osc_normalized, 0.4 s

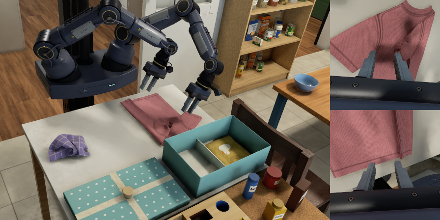R 325 168 71, 2 -49 -87, 2 -87 49, 35. L 556 250 69, 1 -49 -87, 3 -87 49, 33. Base. Camera 1499 -562 945, -66 48 -58, 53 84 10

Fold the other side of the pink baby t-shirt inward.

[-0.005, 0.240, -0.026, 0.311, 0.004, 0.000, 0.36, -0.008, 0.231, -0.024, 0.313, 0.007, 0.002, 0.34, 0.000, 0.000, 0.000]
